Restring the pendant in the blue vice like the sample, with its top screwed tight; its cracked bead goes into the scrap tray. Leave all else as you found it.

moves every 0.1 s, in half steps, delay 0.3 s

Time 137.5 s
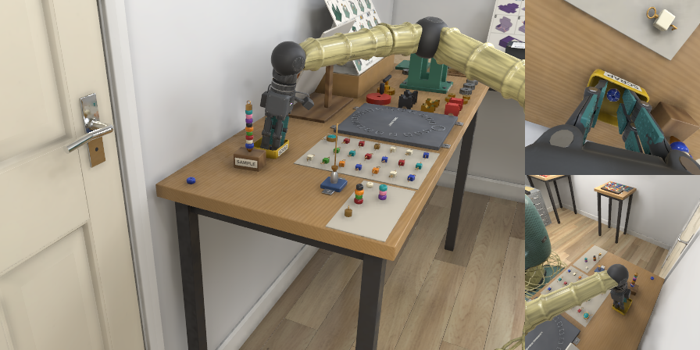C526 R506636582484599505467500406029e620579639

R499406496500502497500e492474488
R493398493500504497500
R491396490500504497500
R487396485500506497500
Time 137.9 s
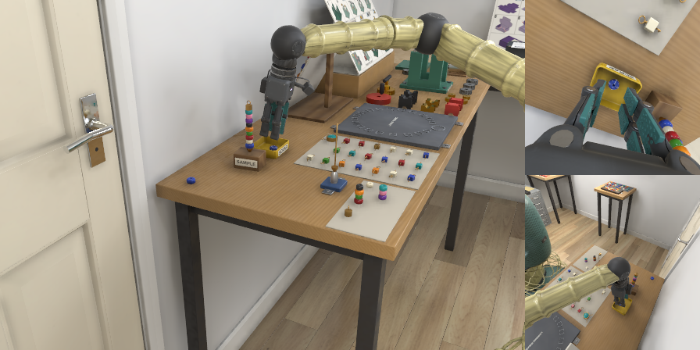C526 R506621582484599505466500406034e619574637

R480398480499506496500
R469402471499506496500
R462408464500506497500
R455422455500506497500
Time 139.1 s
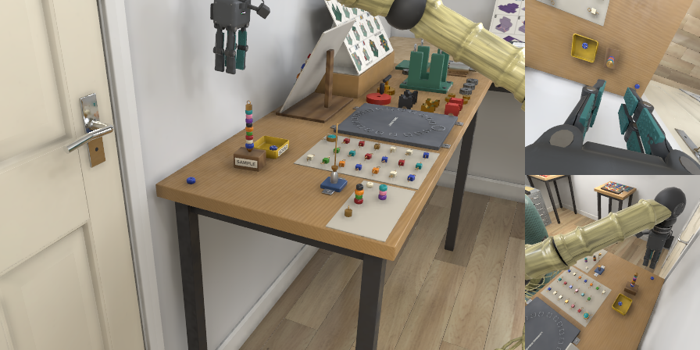C526 R477577554494600503454500411034e587551597

R448576453499506499500
R457590461499506499500
R465598470499506499500
R474602477499504499500
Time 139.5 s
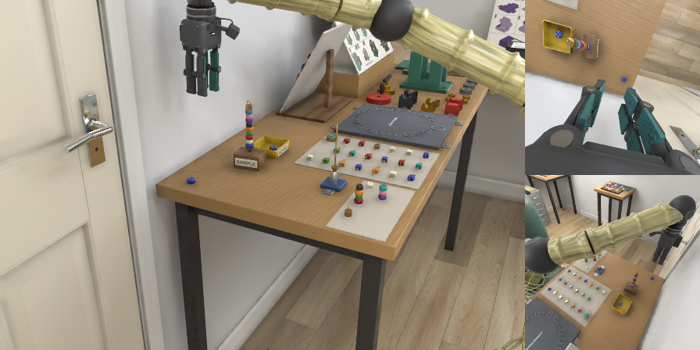C526 R463590542497600502450500414034e575557581

R483602483497504500500
R488602489497504500500
R493596495499504499500
R497576497
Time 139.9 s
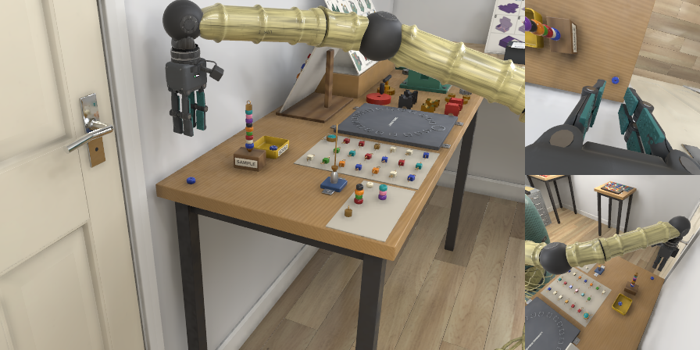C526 R457612536499600501446500416034e570568577

R499550499
R501524499
hold
hold
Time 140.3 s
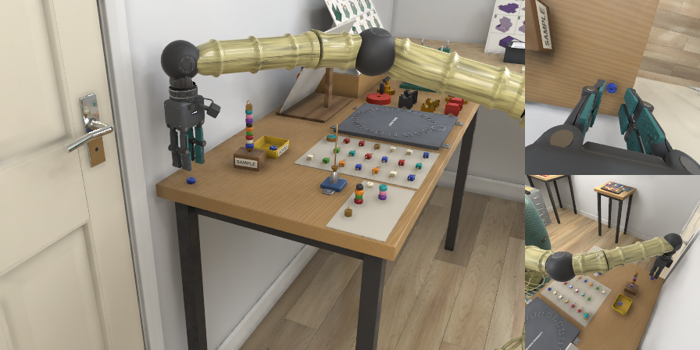C526 R455629535500600500445500417034e568576578

hold
hold
hold
R503512500
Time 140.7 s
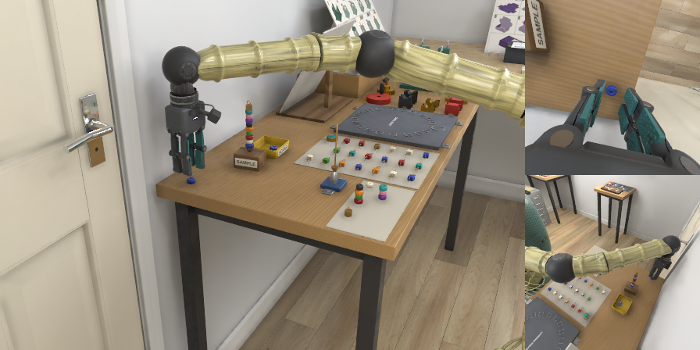C526 R456630535500600500445500417034e568576579

R504526502
R504530502
R503526500
R501518499
R501512499
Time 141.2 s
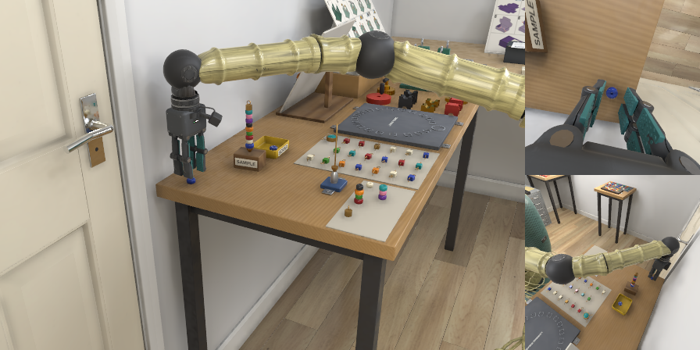C526 R456634535500600500445500417034e568578580

hold
R500500500
R499498499500500500480
hold
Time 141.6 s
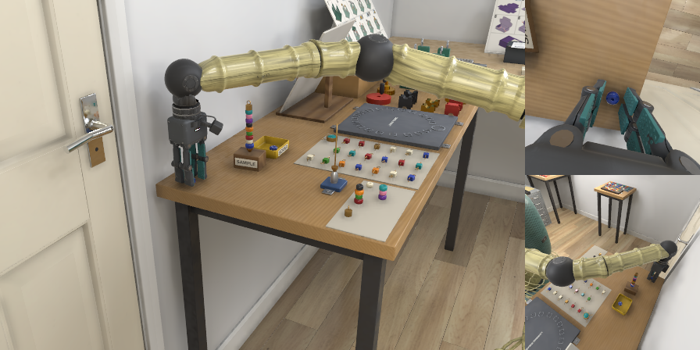C526 R456638535500600500445500417034e568580581

hold
hold
hold
hold
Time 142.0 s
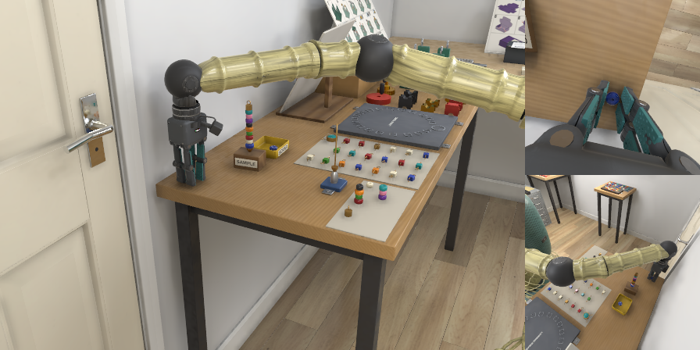C526 R456638535500600500445500417018e568580580

R504482499
R510466499
R531452496500496500500
R556450493500492500500
R575446495499488499500
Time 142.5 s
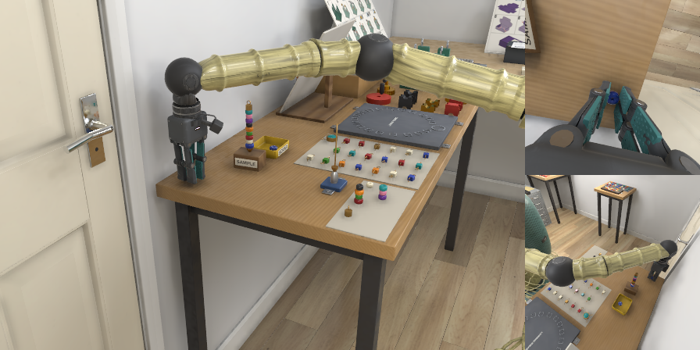C526 R457634535500600500445500417018e569578581

R588446494499486499500
R593448493499484499500
R594450491500482497500
R596452490499480496500
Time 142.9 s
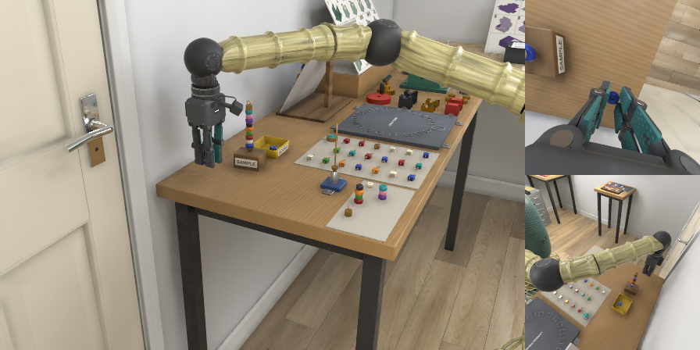C526 R473623534499600500452500412018e578570594

R597454492499480496500e545486551
R597454492500480497500
R597456492500480497500
R598456490500480497500
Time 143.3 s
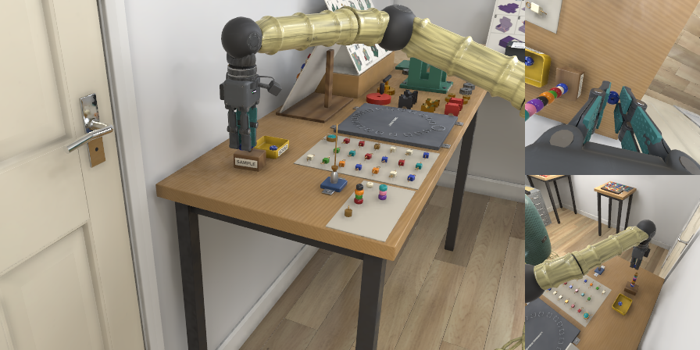C526 R493612533499600500465500406018e588565607

R598458490499480499500
R598458490499482499500
R598462490500482497500
R596468490500484497500e536498532
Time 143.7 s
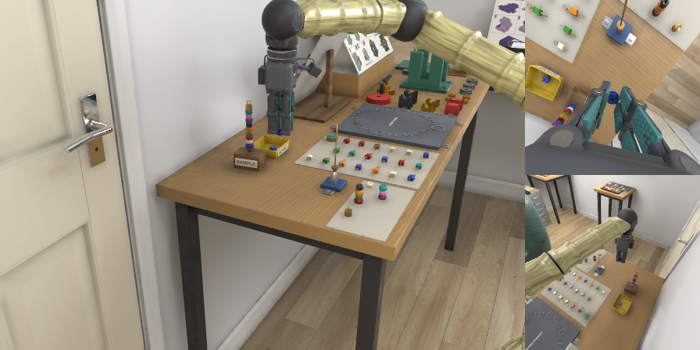C526 R515603531499600500480500402018e599561617

R587476492500488497500e534500529
R563492495
R540504494499496496500
R520512496
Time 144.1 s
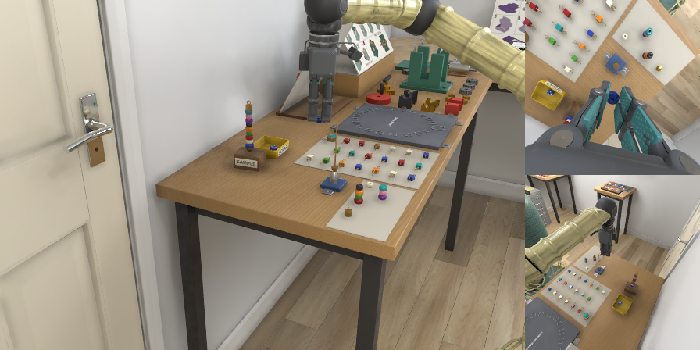C526 R536596530499600501491500400018e608559624

R507514499
R500514500500500500500
R499512499
hold
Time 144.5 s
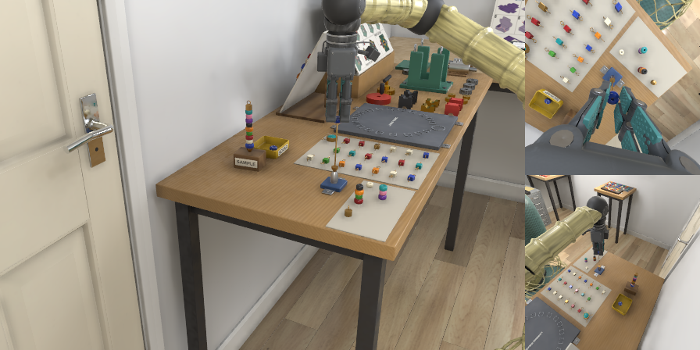C526 R541598529501600500493500400018e610560626

R501502499
hold
hold
R500514500
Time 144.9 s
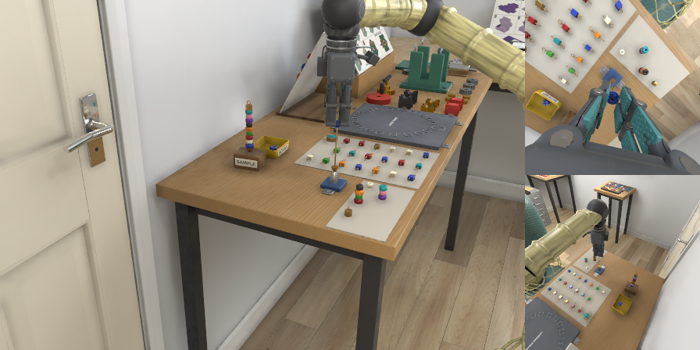C526 R541599529500600500493500400018e610560626

R500532500
R500552500
R500566500
R500570500
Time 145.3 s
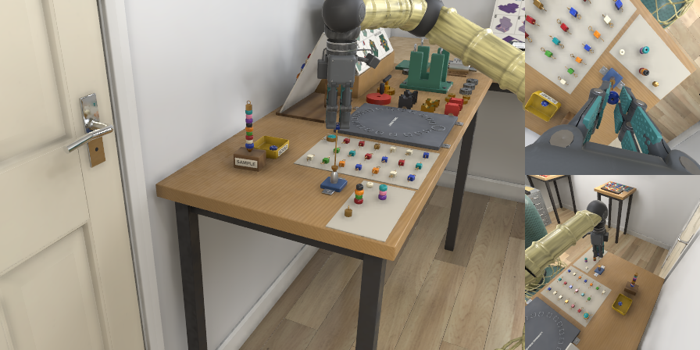C526 R541603529500600500493500400018e610562627

R500564500
R501550499
R500534497
R501518499e497516503
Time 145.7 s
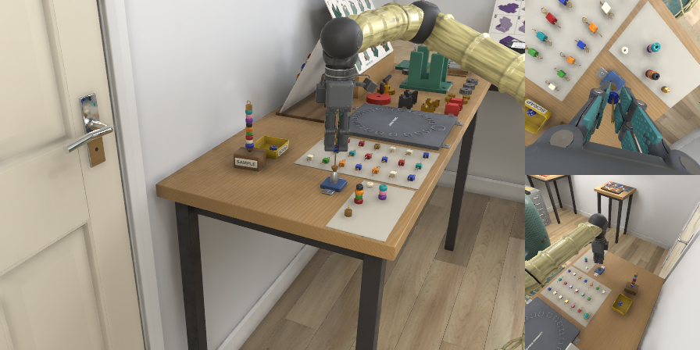C526 R541618529500600500493500400018e609567628

R500512500500500500515
hold
hold
hold
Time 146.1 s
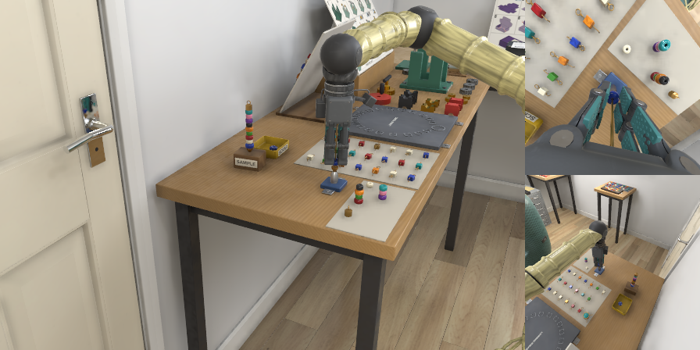C526 R541623529500600500493500400019e609570629

hold
hold
R503484497
R507472496
R519474497
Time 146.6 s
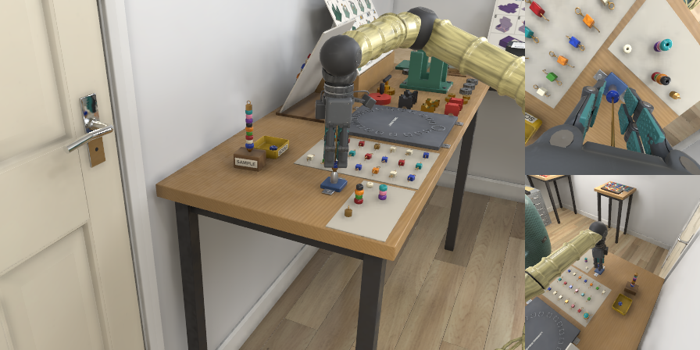C526 R541623529500600500493500400033e609570629

R534486496
R554502492
R567516488
R569530490500500500500
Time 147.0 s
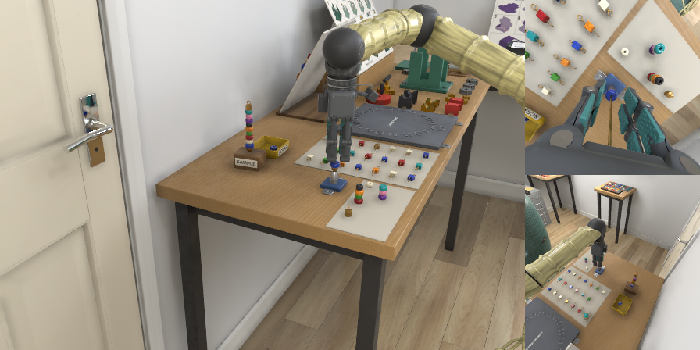C526 R544619529500600500493500400033e611568630

R557540492
R537542494
R519536497
R507520499
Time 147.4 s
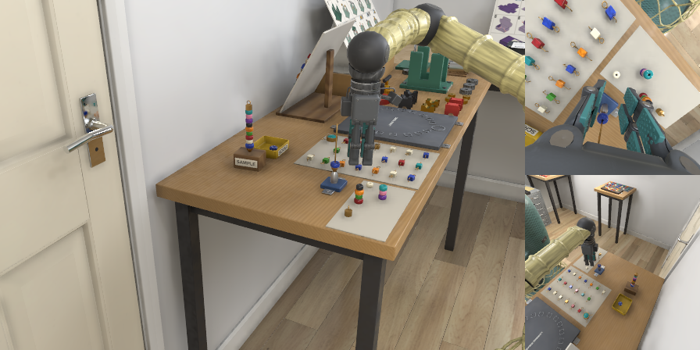C526 R558623527499600500493500400033e615570633

hold
hold
hold
hold
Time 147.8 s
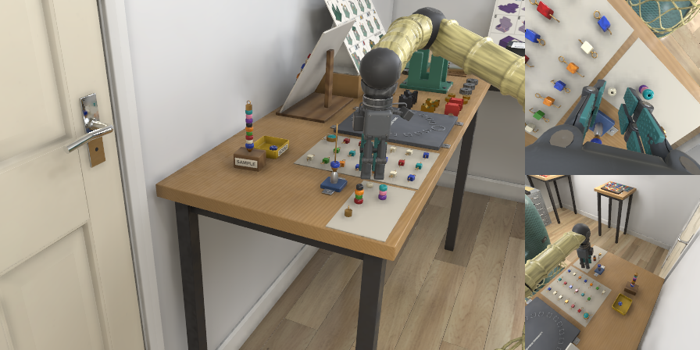C526 R562630527500600500493500400033e616571634

R499514499
R500526500e496520504
R500530500e496520504
R500526500
R501518499
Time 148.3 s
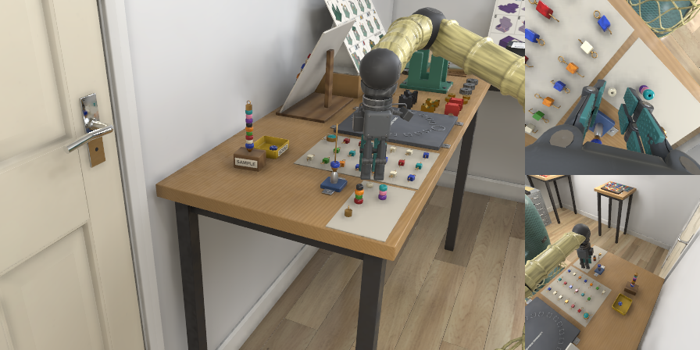C526 R562632526500600500493500400033e615573635

R501510499
R500504500
hold
R499500499500500500474
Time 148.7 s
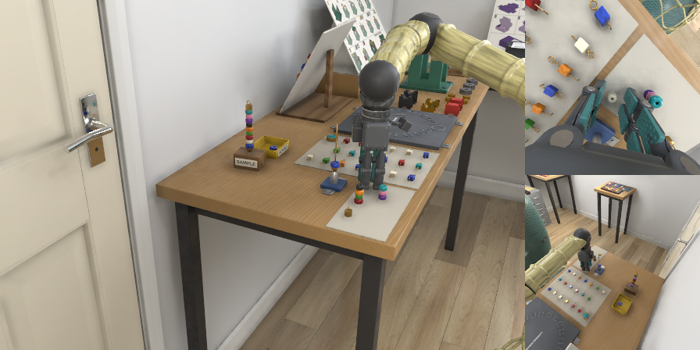C526 R562637527500600500493500400033e615575635

hold
hold
hold
hold
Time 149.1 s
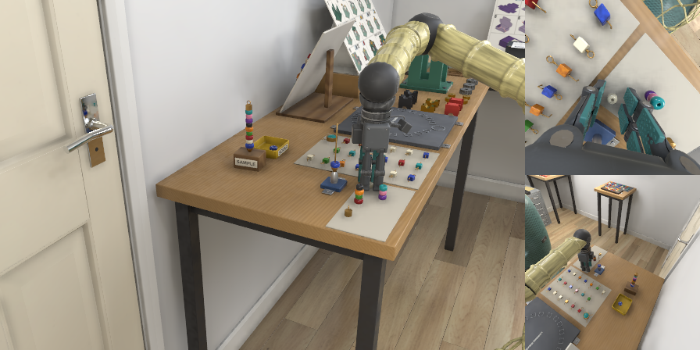C526 R562637527500600500493500400021e615575635

R501500499500500500496
hold
hold
hold
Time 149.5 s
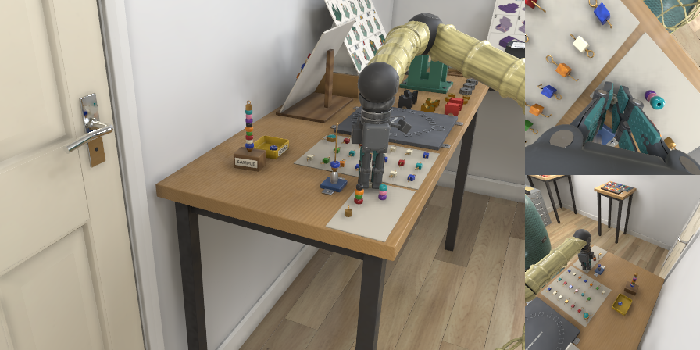C526 R562637527500600500493500400010e615575635

hold
hold
R500500500
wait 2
R500482500
R500460500
R499434499
R494416500
R489408499e502466490
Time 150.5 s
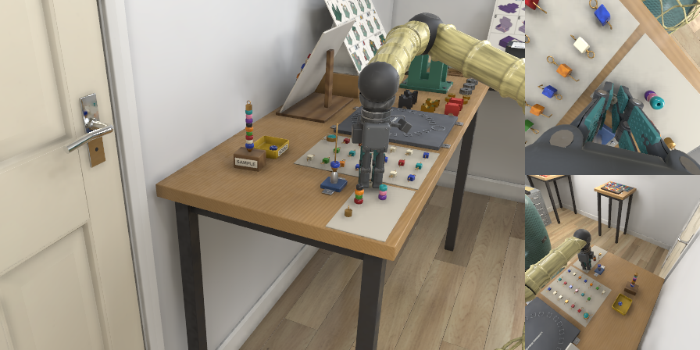C526 R562634527500600500493500400010e615573635

R482406500e498470489
R470408502
R460412503
R449426505
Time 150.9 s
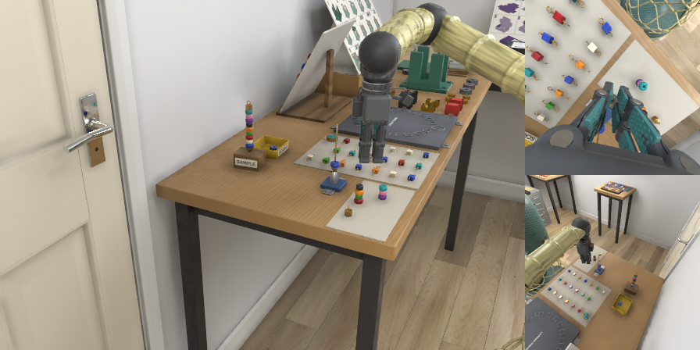C526 R560616527500600500493500400010e616566633

R440442508
R443466508
R453484504
R471504504
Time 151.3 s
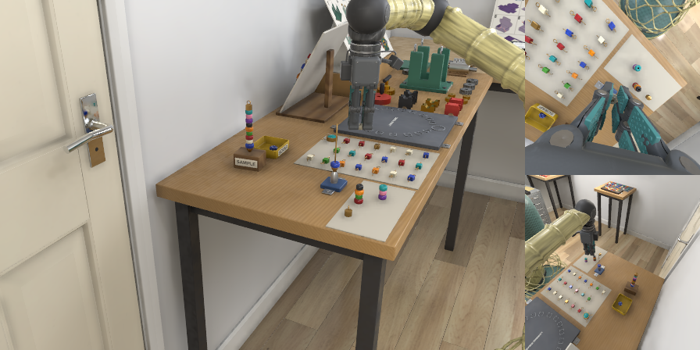C526 R550598528501600500493500400010e613559628

R487516501
R497518500
R499516499
R499514499
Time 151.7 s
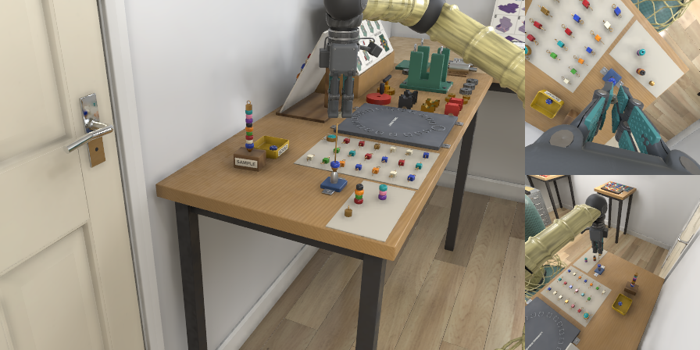C526 R542596529501600500493500400010e610559626

R500512500
hold
R501502499
hold
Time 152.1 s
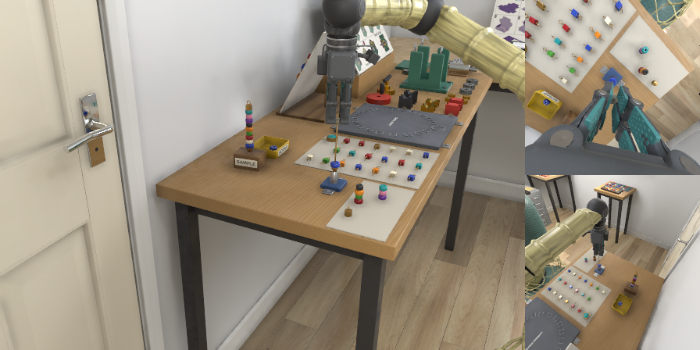C526 R541599529500600500493500400010e610560626

hold
R500520500
R500542500
R500566500e495532510
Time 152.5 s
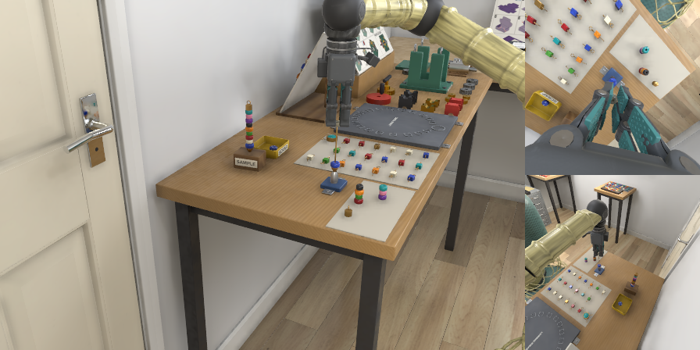C526 R541600529500600500493500400010e610560626

R501578499e494538511
R500570500
R500552500
R501534499
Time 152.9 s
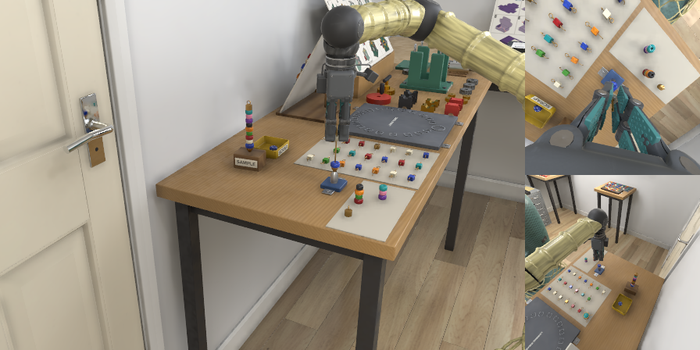C526 R541613529500600500493500400010e609566628

R500520497500500500523
hold
R500500500
hold
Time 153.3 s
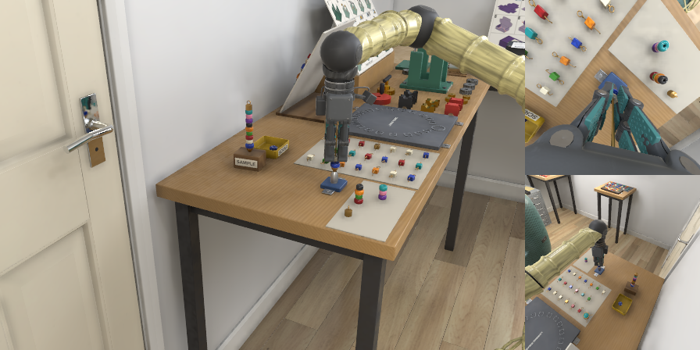C526 R541622529500600500493500400015e609569629

hold
hold
R503480497
R509462498
R526462496
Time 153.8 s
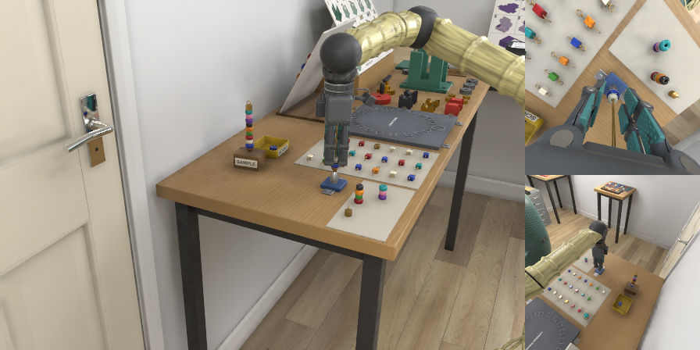C526 R541622529500600500493500400033e609570629

R540472494
R548486487
R545496476500500500500
R533500452e483492483
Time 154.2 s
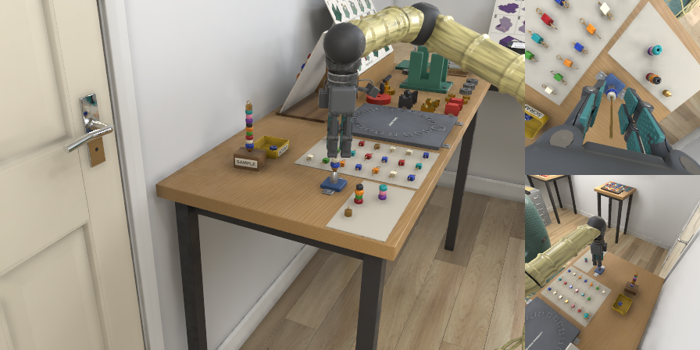C526 R545616529500600500493500400033e612566630

R514504431e458492465
R498512422
R493520429
R494528451
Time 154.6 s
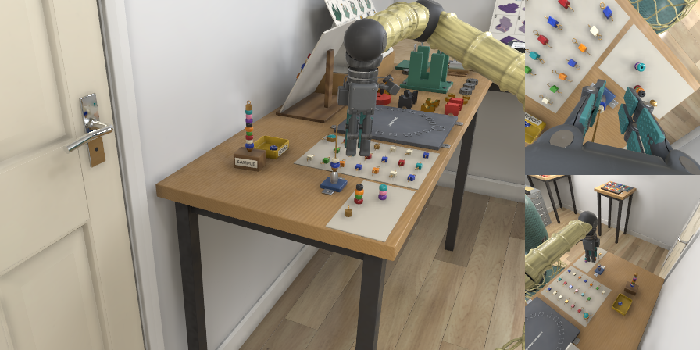C526 R553615521500600500493500400033e608564626

R497532476
R499520493
R499506499
hold
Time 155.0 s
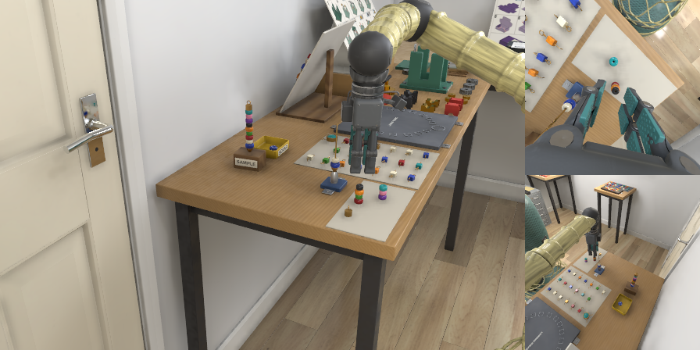C526 R552620508500600500493500400033e600564619

hold
hold
R501516499
R501532499
R500548500
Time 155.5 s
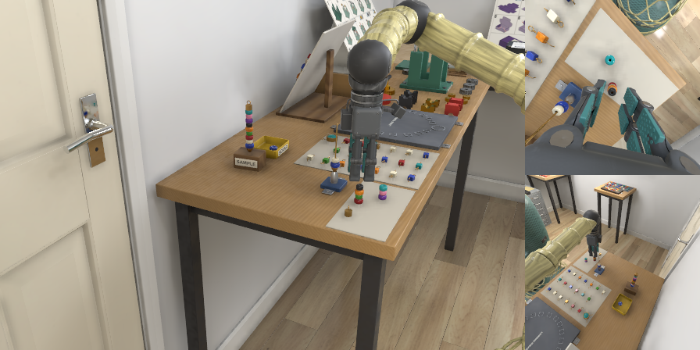C526 R552622508500600500493500400033e600564619

R500556500
R500548500
R500536500
R500522500
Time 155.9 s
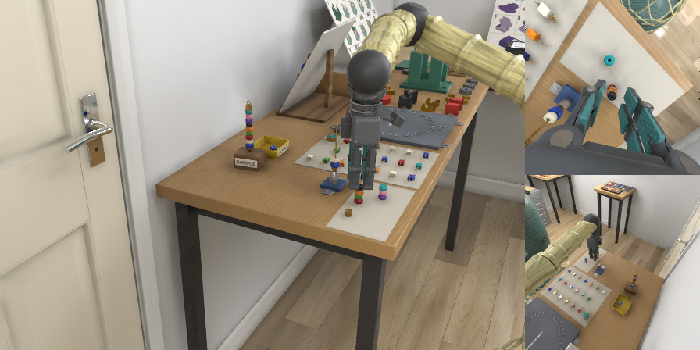C526 R552630508500600500493500400033e598568619

R501510499
R501504499
hold
hold
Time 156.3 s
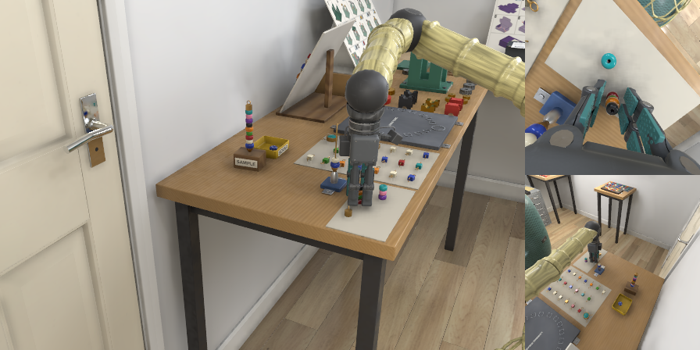C526 R552637508500600500493500400033e598570619

R500498500500500500478
hold
hold
hold
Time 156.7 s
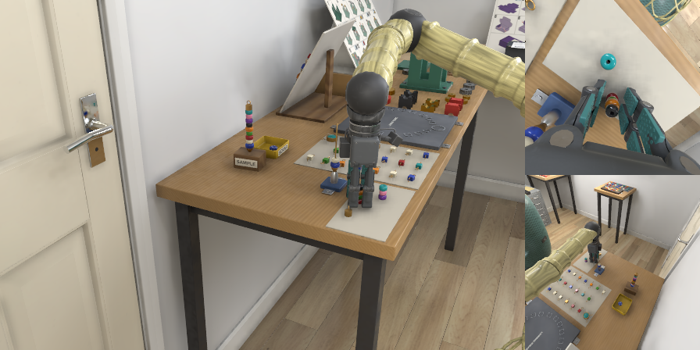C526 R552637508500600500493500400033e598570619

hold
hold
R500484500500500500495
R500464500e504488499
R500442500e507480499
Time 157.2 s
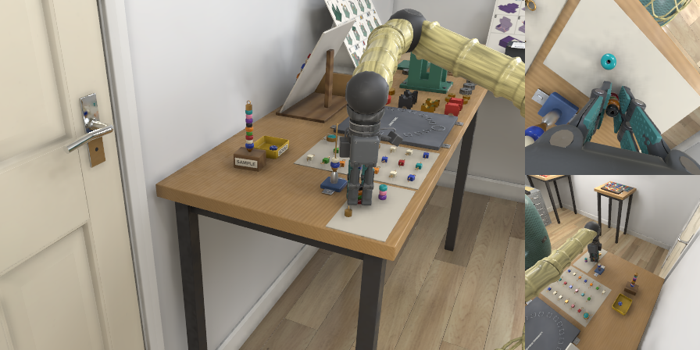C526 R552637508500600500493500400015e598570619

R499426501e510474499
R497412505
R494404511
R489404518
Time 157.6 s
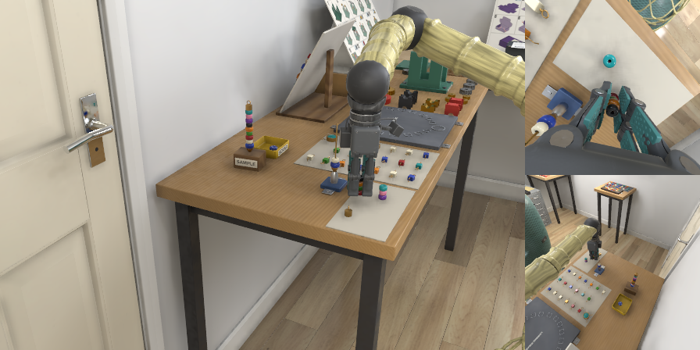C526 R552628508500600500493500400015e599566619

R486412526
R482426534
R479442543
R474458549
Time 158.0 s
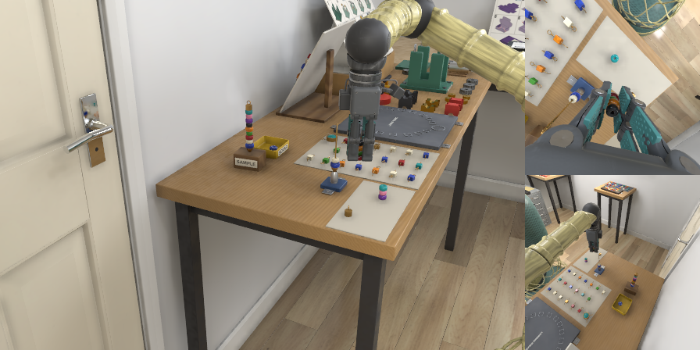C526 R550607511500600500493500400015e604558620

R473472554e517508519
R476486548e513514518
R482500537
R489512523
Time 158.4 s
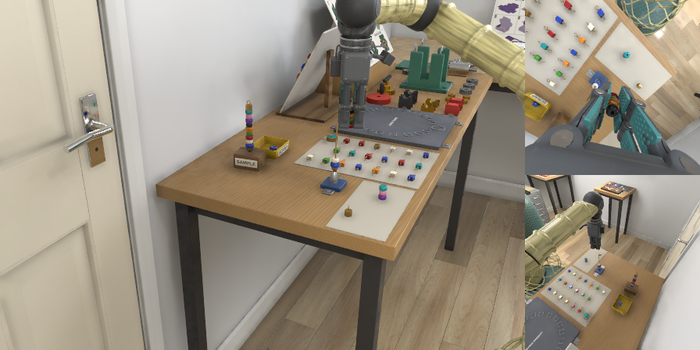C526 R545595522500600499493499400015e608557623

R494518511
R497518503
R500516500
R501512499
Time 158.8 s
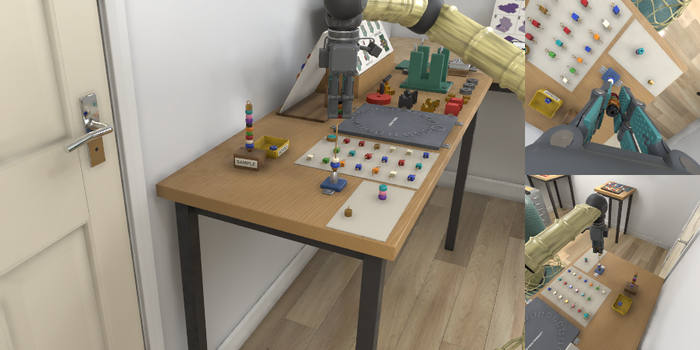C526 R541596529500600500493500400015e610560626

R500510497
R499506499
hold
hold
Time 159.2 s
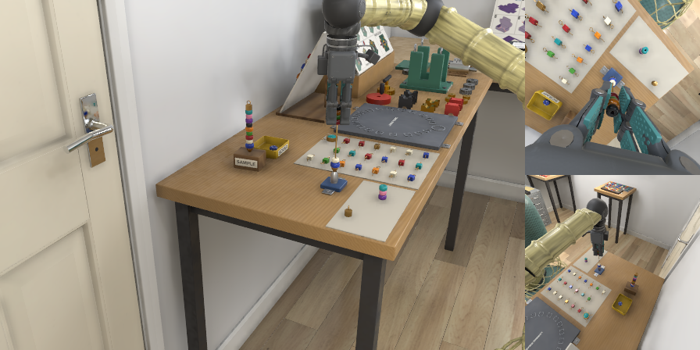C526 R541599529500600500493500400015e610561626

hold
R501518499
R501538499
R500558500
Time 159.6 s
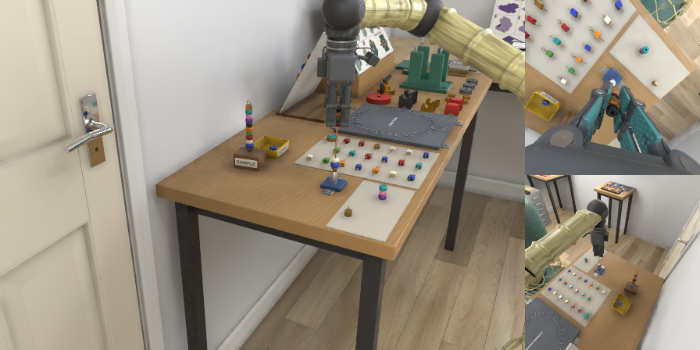C526 R541600529500600500493500400015e610561626

R500570500
R500562500
R501544499
R501528499
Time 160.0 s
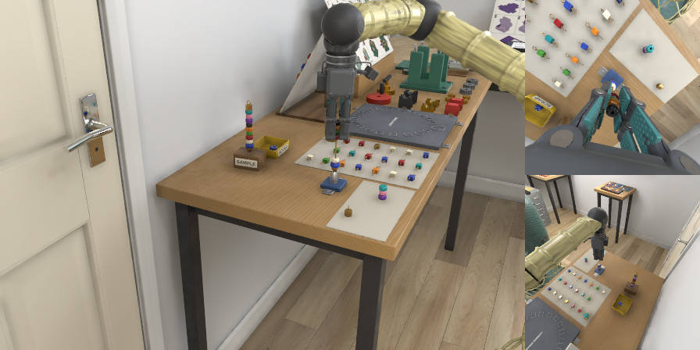C526 R541612529500600500493500400015e609565628

R500516500500500500518
R500506500
hold
hold
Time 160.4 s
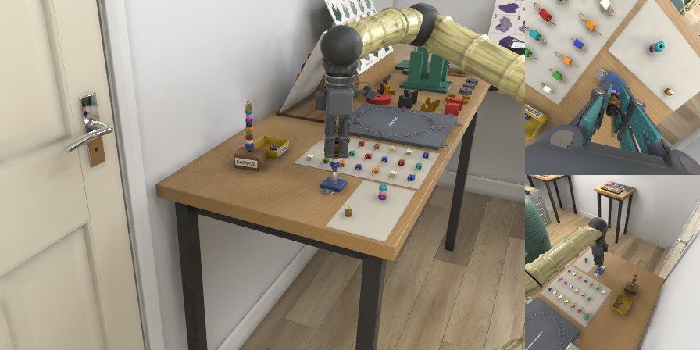C526 R541619529500600500493500400017e609568629

hold
hold
R500480497
R500460497e500490497
R504444499e503486497
